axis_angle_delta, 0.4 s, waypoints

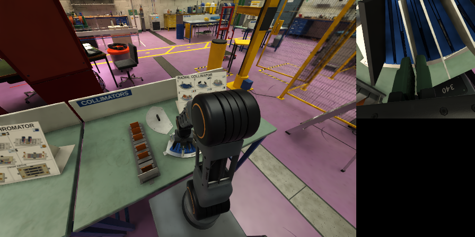R 344 -69 78, 0 0 -100, -49 -87 0, 7. Base. Camera 13 130 674, 63 -32 -71, -45 -89 0

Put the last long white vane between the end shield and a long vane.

position: 0.0 0.0 2.5; rotation: -0.24 0.14 -0.96 0.5; gripper: 1.6
base: 0.0 0.0 0.0
